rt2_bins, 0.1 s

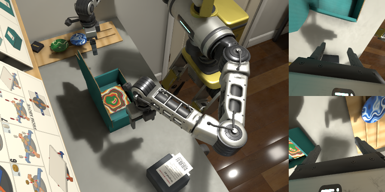R 415 -282 124, -1 1 -100, -16 -99 0, 110. L 388 207 152, 0 0 -100, -100 -5 0, 70. Base. Camera 606 642 1037, -26 -50 -83, -90 43 2

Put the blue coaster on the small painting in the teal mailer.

0 132 107 124 127 127 136 0 128 128 128 128 128 128 92 128 128 128
